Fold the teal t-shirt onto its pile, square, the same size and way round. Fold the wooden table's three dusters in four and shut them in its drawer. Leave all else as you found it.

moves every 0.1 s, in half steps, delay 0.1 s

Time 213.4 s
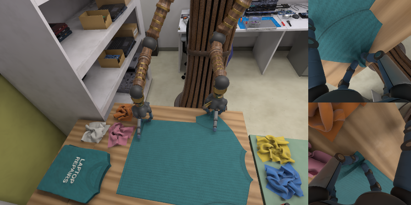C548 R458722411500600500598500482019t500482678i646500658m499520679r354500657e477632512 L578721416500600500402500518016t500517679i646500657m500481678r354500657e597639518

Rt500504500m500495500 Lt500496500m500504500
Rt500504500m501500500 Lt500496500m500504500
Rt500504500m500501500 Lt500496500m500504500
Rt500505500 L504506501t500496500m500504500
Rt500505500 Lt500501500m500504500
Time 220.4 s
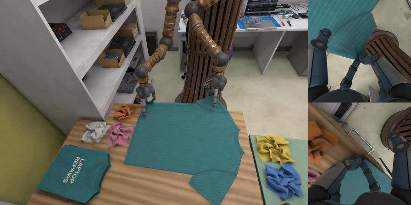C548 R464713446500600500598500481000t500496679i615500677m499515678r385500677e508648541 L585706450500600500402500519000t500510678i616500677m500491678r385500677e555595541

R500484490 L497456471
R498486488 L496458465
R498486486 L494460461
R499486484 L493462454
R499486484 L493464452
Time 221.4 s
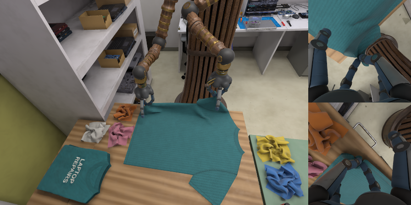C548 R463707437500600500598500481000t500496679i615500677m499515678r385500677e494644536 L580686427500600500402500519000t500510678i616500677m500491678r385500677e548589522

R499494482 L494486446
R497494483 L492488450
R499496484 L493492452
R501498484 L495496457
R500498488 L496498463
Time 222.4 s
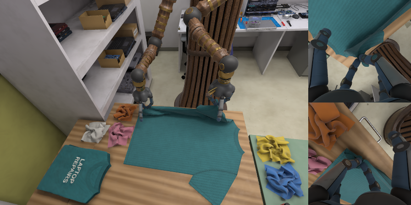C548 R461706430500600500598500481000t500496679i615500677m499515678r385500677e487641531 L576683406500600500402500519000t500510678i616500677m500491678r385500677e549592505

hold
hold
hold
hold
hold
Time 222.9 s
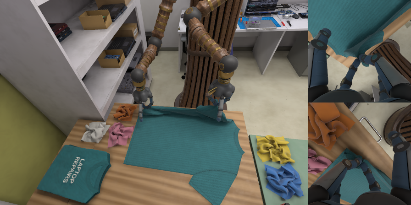C548 R461706430500600500598500481000t500496679i615500677m499515678r385500677e487641531 L576683406500600500402500519000t500510678i616500677m500491678r385500677e549592505

hold
hold
hold
hold
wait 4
R501498494 L499498484
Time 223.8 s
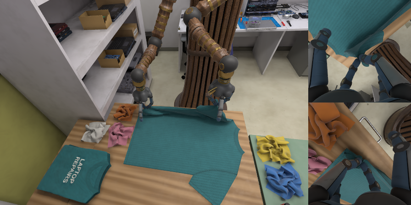C548 R461706430500600500598500481000t500496679i615500677m499515678r385500677e487641531 L576683406500600500402500519000t500510678i616500677m500491678r385500677e549592505

R500498488 L497500467
R499498484 L497502457
R499500482 L493504452
R499502482 L492506450
R497502479 L494510448
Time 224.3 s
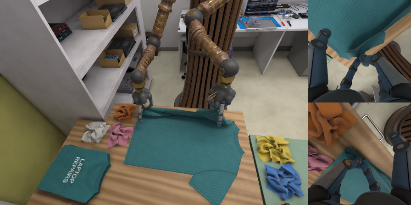C548 R460706426500600500598500481000t500496679i615500677m499515678r385500677e484639528 L574684397500600501402500519000t500510678i616500677m500491678r385500677e550592496

R497502479 L492512446
R499502480 L492516446
R497504479 L492520446e517498442
R498506477 L492524446
R499508480 L492528448
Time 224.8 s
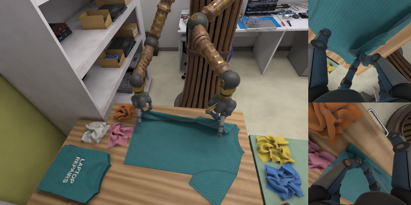C548 R459708420500600501598500481000t500496679i615500677m499515678r385500677e480636522 L572688382501600501402500519000t500510678i616500677m500491678r385500677e554592481

R499508480 L493530452
R497508481 L495534455
R499510484 L496536459
R500512486 L498538465
R500512488 L497538469
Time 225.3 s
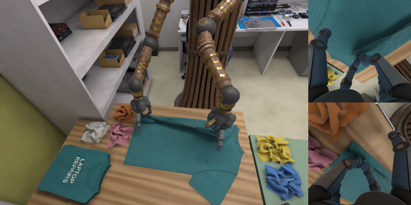C548 R458711414500600501598500482000t500496679i615500677m499515678r385500677e478633516 L569698368501600501402501519000t500510678i616500677m500491678r385500677e561595467

R500512490 L498540473
R500512490 L499538480
R499510492 L499536484
R501510496 L498534488
R501510496 L502532490e527506470
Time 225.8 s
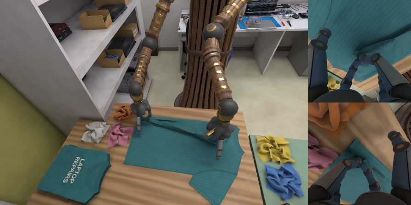C548 R457715410500600501598500481000t500496679i615500677m499515678r385500677e477632512 L567709361501600501402501519000t500510678i616500677m500491678r385500677e570598457

R500508498 L503528494
L502514498
R502498500
hold
L502498502
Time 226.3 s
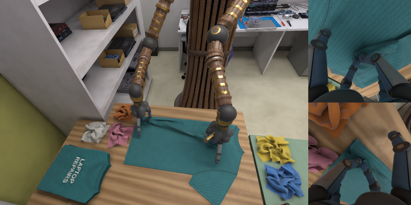C548 R457717409500600500598500481000t500496679i615500677m499515678r385500677e477631511 L567715359500600500402500519000t500510678i616500677m500491678r385500677e574600453

L502496502
R503492507 L503488507
R504486513 L504476513
R505484519 L505470519
R504484523 L506468523
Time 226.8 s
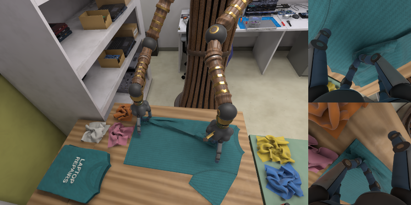C548 R457716410500600500598500482000t500496679i615500677m499515678r385500677e477632513 L567713360500600500402500519000t500510678i616500677m500491678r385500677e571599456

R506486523 L508470526
R506486523 L508472528
R506488523 L507476530
R506490525e501504518 L509480532e482492523
R508492528 L509484534
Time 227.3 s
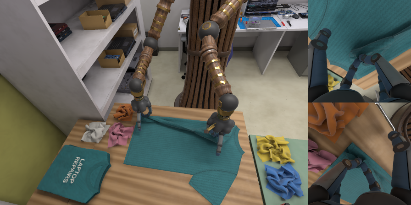C548 R458712416500600500598500481000t500496679i615500677m499515678r385500677e480635519 L569705367500600500402500519000t500510678i616500677m500491678r385500677e564598465

R506492525 L507484534
R507494521 L509490532
R505496519 L508494528
R504498511 L505496517
hold
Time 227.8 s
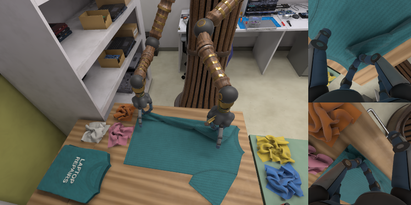C548 R460711422500600500598500482000t500496679i615500677m499515678r385500677e482638525 L571702375500600500402500519000t500510678i616500677m500491678r385500677e560598474

hold
hold
R502496502
hold
hold
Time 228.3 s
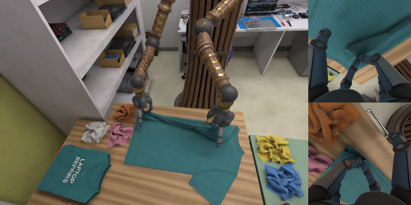C548 R460711422500600500598500481000t500496679i615500677m499515678r385500677e482638525 L571702376500600500402500519000t500510678i616500677m500491678r385500677e560598474

hold
hold
hold
R503494507t500526481m501464474 L504488511t500474482i499500500m500536471
R504492511t500521486i498500501m501471481r502500501 L507476521t500480487i498500501m500529479r502500501
R504490515t500515490m501478487 L506470527t500485491i498500501m500521486
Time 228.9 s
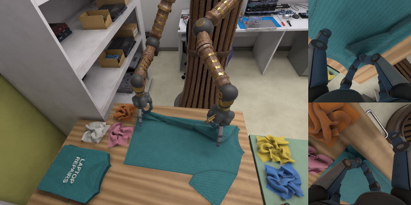C548 R460711423500600500598500481000t500496679i615500677m499515678r385500677e483638525 L571700377500600500402500519000t500510678i615500677m500491678r385500677e559598475

R504488515t500511493m501484491 L507470532t500489494i499500500m500515490
R504488515t500509495m501487494 L509468534t500491496m500512493
R506490515t500507496i501500500m501490495r499500499 L508468536t500493496i501500499m500509494r499500500e482486525
R505490517t500506497i502500499m501492497r498500499 L508470538t500495497i502500499m500508495r498500499
R505492519t500505497i505500498m501493497r495500498 L510472540i505500498m500507496r495500498
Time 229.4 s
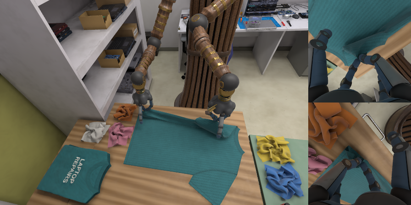C548 R460708427500600500598500482001t500495679i615500677m499515678r386500678e485640528 L572692386500600499402500519000t500510679i614500677m500490679r386500678e554595485

R505494519i507500497m501494497r492500496 L511474544t500496498i508500497m500506497r493500496
R505496519t500504498i509500496m501495498r491500495 L509476546t500497498i510500496r491500495
R507498519i509500495r491500495 L509480546t500497499i509500495m500505498r491500495
R507498519i508500495m501496498r492500495 L511482546i508500495r491500495
R505498519i507500495r493500496 L511484544i507500496m500504498r492500496
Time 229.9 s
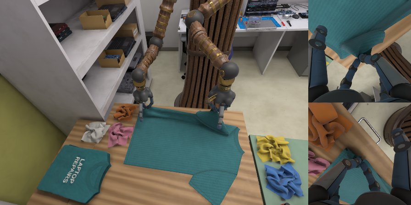C548 R462707432500600500598500482002t500494680i625500672m500515679r375500672e489642532 L575685398500600500402500519001t500510679i626500672m500490679r375500672e551593496

R503498519i506500496r494500496 L509486544i506500496r494500496
R505498517i505500497r495500497 L509488544i504500497r496500497e493490531
R506498515i504500498r496500498 L509490542i503500498r497500498
R506498515i503500498r497500498 L508492538i503500498r497500498
R506498513i502500499r498500499 L507496532
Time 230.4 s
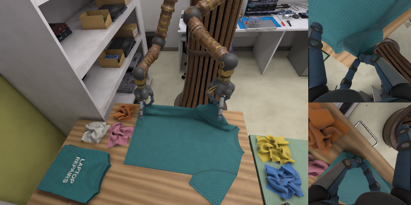C548 R462707436500600500598500481002t500495680i634500667m500516679r366500667e493644535 L577682410500600500402500519001t500510679i634500667m500490679r366500667e549592507

L505498519i501500499r499500499
R501498504i501500499r499500499 Li501500499r499500499
hold
Li501500499
Rr499500499 Lr499500500
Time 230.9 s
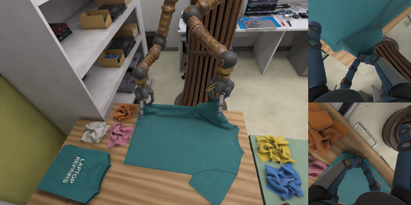C548 R462707437500600500598500481002t500495680i635500666m500516679r365500666e495644536 L577682413500600500402500519001t500510679i635500666m500490679r365500666e549592511

hold
Ri501500500
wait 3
Ri501500499 Lr500500499
hold
hold
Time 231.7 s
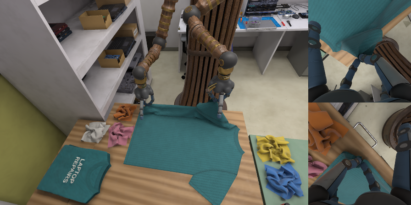C548 R462707437500600500598500481002t500495680i637500665m500516679r364500665e495644536 L577682413500600500402500519001t500510679i636500665m500490679r364500666e549592511

R503498505i499500500 L506492513r499500500
R505500509 L506488523
R506500513 L507488532
R506500515 L507490534
R504502515e505504509 L509494534
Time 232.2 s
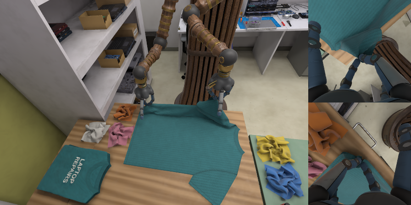C548 R463708439500600500598500481002t500495680i636500665m500516679r364500665e497645537 L578680417500600500402500519001t500510679i636500665m500490679r363500665e548591515

R504504515e505504509 L509498534r500500499
R504504513 L508506536
R502502511 L510512536r500500499
L506512523
R502500500 L503508505
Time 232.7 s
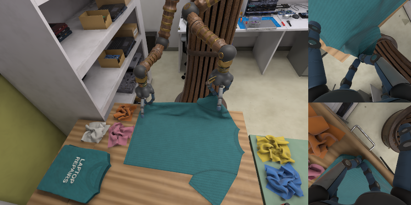C548 R463709442500600500598500481002t500495680i636500665m500516679r364500665e500647539 L580681426500600500402500519001t500510679i636500665m500490679r364500665e549591524

R501500494 L500506490
R500498490 L499504480
R500496486 L497502469
R498496486 L496500461
R499496484 L495498457
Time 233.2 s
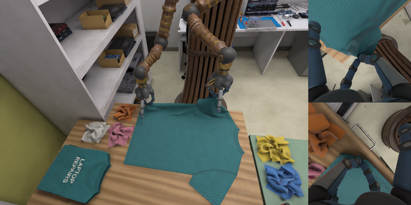C548 R463709440500600500598500481002t500495680i636500665m500516679r364500665e497646538 L579683423500600500402500519001t500510679i636500665m500490679r364500665e549592520

R499496484 L495498457
R498496489 L498498473
hold
R504496503 L504498503
hold
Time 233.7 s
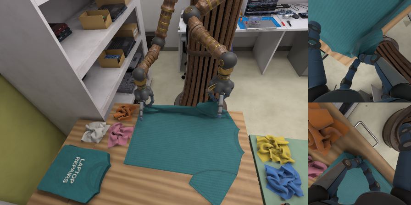C548 R462709436500600500598500481002t500495680i636500665m500516679r364500665e493644536 L578683414500600501402500519001t500510679i636500665m500490679r364500665e549592512

hold
hold
R502500500
hold
hold
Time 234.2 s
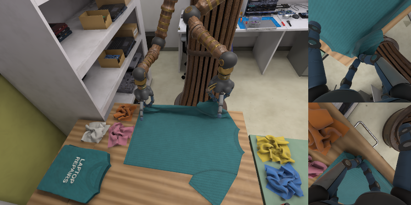C548 R462709436500600500598500481002t500495680i636500665m500516679r364500665e493644536 L578683414500600500402500519001t500510679i636500665m500490679r364500665e549593512

hold
hold
R502500498 L500504488
R501500492 L496508473
R500500488 L496512465
R500500488 L494514461
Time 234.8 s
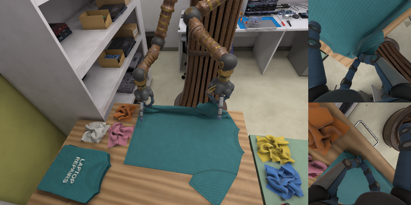C548 R462709435500600500598500482002t500495680i636500665m500516679r364500665e492644535 L577684410500600500402500519001t500510679i636500665m500490679r364500665e549593509

R498500488 L494516461
R500502488 L496520461
R500502488 L496524461
R500502488 L496528461
R498504488 L494532463
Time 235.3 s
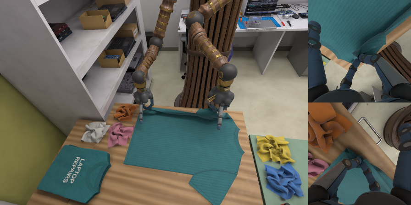C548 R461710431500600500598500481002t500495680i636500665m500516679r364500665e489642532 L575691399501600501402500519001t500510679i636500665m500490679r364500665e551595498

R498506488 L494536463
R498508488 L496538461498500502500
R500508488 L496538461e518508454
R500506488 L496536463
R500508488 L496534465
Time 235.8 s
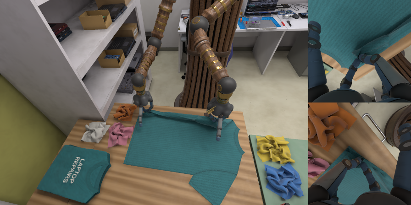C548 R460713427500600500598500482002t500495680i636500665m500516679r364500665e486640529 L573701387500600501402500519001t500510679i636500665m500490679r364500665e556599486

R500508490 L496532465
R499508492 L496530465
R499508492 L497530467
R501508492 L497528471
R503506494t500503498 L496522473
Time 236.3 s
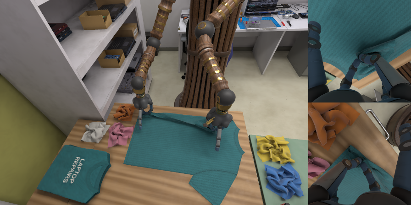C548 R460716424500600500598500481002t500495679i636500665m500516679r364500665e484639525 L571711377500600501402500519001t500510679i636500665m500490679r364500665e562601475

R501504496 L499518480
R500502500 L502510488
R502500502
hold
hold
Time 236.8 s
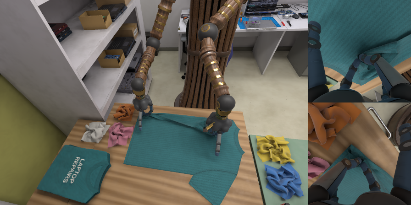C548 R460717423500600500598500481002t500495679i636500665m500516679r364500665e483638524 L570714373500600500402500519001t500510679i636500665m500490679r364500665e566603469

hold
hold
hold
R502498500 L501500494
R502500500 L500502488
R502502500 L499502484
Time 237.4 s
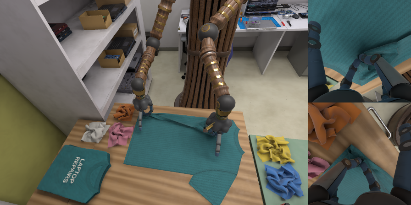C548 R460717422500600500598500481002t500495679i636500665m500516679r364500665e483638524 L570715372500600500402500519001t500510679i636500665m500490679r364500665e566603469

R502502498 L499502480
L499502482
R502500500m500496498 L498500486
L499500492
hold
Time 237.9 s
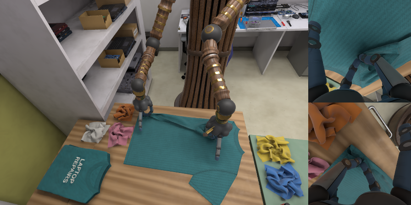C548 R460718422500600500598500481002t500495679i636500665m500516679r364500665e483638524 L569715367500600500402500519001t500510679i636500665m500490679r364500665e569602463

hold
R502498500
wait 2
Lt500498498i501500500m500504498
Rt500495500i503500498m500502499r497500498 Lt500504500i503500498m500497500r497500499
Rt500477504i507500495m500511500r493500495 Lt500516500i506500495m500485500r493500495
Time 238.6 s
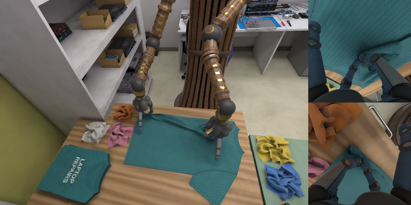C548 R460718422500600500598500481002t500495679i636500665m500516679r364500665e483638524 L569716367500600500402500519001t500510679i637500665m500490679r364500665e569602463

Rt500476501i508500494m500518500r492500494 Lt500517499i508500493m500476500r492500494
Rt500478499i507500495m500516501r493500494 Lt500519500i507500494m500479500
hold
Rr498500498
Lr499500499
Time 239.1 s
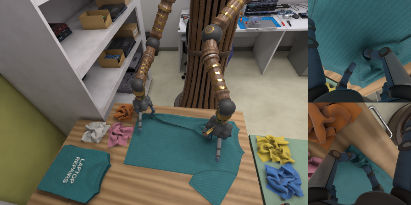C548 R459718422500600500598500481047t500467679i646500658m500533679r355500658e483638524 L569716367500600500402500519046t500533679i645500658m500468678r355500659e569602463

Lm500499500
Ri502500498
hold
Lr498500498
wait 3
Lr497500497
hold
hold
R502498500 L502496500
R498496486 L500492488
R497492469 L498486477
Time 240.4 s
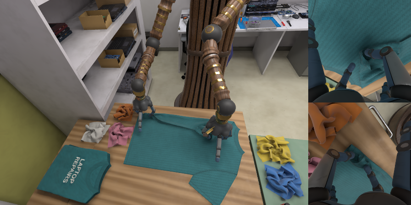C548 R459718421500600500598500481049t500465679i644500659m500534679r354500657e483638523 L569715367500600500402500519050t500535679i646500658m500466679r356500660e569602463

R494490463 L498482473e512482463
R496486463 L496476473
R495476467 L498468475
R497468471 L499462480
R496458473 L499458484
